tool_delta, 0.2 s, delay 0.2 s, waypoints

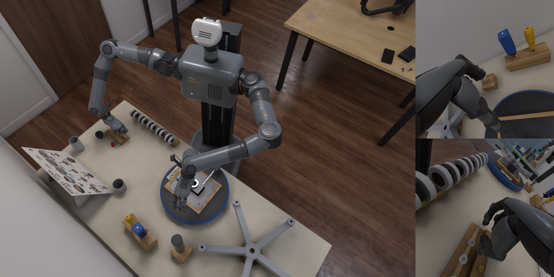R -544 1454 978, 0 100 0, 80 0 -60, 9, tips 17 28 108, 26 65 109, 6 43 75, -13 41 67. L -130 1261 486, 0 100 0, 33 0 94, 96, tips 17 13 122, 29 -106 123, 6 -107 125, -18 -107 121. Base. Camera 1516, -1 84 54, 100 1 0

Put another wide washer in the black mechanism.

R499485529500500503501t500499500i500500500m500500500r500500501 L500499500 B500500500
